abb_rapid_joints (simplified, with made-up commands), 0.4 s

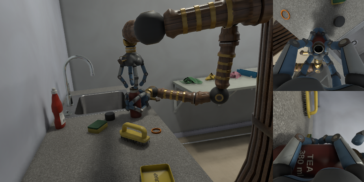R joints 84 0 -64 97 89 -79 -38, 656 -148 89, 50 86 0, 61 -35 71, 4, tips 0 -12 169, 13 -2 169, 0 12 169, -13 -1 169. L joints 1 83 -88 83 -97 91 98, 624 -202 197, 0 0 -100, 96 26 0, 63, tips 0 41 179, 41 0 179, 0 -41 179, -42 0 179. Torso joints 462. Camera 555 894 453, 5 -96 -26, -100 -3 -7
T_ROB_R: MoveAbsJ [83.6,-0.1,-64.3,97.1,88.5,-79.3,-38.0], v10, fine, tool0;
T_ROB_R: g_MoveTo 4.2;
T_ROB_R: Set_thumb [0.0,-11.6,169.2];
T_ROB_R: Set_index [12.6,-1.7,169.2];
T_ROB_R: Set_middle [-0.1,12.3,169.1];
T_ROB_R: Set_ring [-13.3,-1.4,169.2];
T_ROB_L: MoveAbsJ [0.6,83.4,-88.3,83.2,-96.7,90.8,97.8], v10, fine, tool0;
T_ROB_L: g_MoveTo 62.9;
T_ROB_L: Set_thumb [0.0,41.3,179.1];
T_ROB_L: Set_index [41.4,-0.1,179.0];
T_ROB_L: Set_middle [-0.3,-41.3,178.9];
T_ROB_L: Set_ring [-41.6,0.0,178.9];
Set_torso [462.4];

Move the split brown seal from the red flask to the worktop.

T_ROB_R: MoveAbsJ [83.6,-0.1,-64.4,96.9,88.7,-79.2,-38.1], v10, fine, tool0;
T_ROB_R: g_MoveTo 0.0;
T_ROB_R: Set_thumb [-4.0,10.5,153.0];
T_ROB_R: Set_index [-5.2,6.2,159.3];
T_ROB_R: Set_middle [11.9,-3.3,160.4];
T_ROB_R: Set_ring [7.7,-17.4,156.1];
T_ROB_L: MoveAbsJ [0.6,82.2,-89.4,83.0,-97.9,89.4,97.7], v60, fine, tool0;
T_ROB_L: g_MoveTo 63.5;
T_ROB_L: Set_thumb [0.0,41.5,179.2];
T_ROB_L: Set_index [41.8,-0.1,179.2];
T_ROB_L: Set_middle [-0.3,-41.7,179.1];
T_ROB_L: Set_ring [-42.2,0.0,179.4];
